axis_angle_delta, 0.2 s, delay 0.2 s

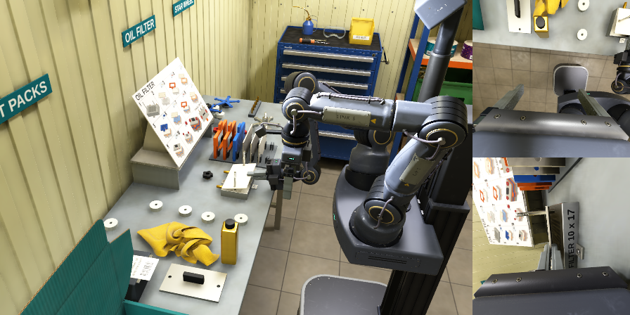R 490 -63 53, 97 -7 -22, -22 2 -98, 3. L 341 281 291, 0 0 -100, -6 -100 0, 110. Base. Camera 337 1165 918, 14 -83 -54, -98 -18 2

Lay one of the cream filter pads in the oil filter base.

right position: 0.0 0.0 0.0; gripper: 1.3
left position: 0.0 0.0 0.0
base: 0.0 0.0 0.0
